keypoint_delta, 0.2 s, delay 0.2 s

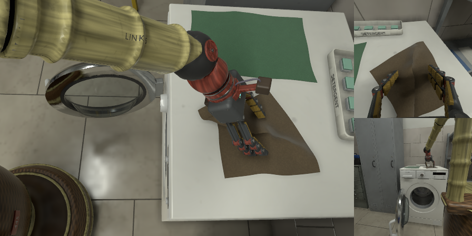R 239 564 200, 66 72 -22, -23 -9 -97, 89. Camera 1438, 8 92 37, 100 -8 0

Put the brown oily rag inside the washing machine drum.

R499505497492501489508502522
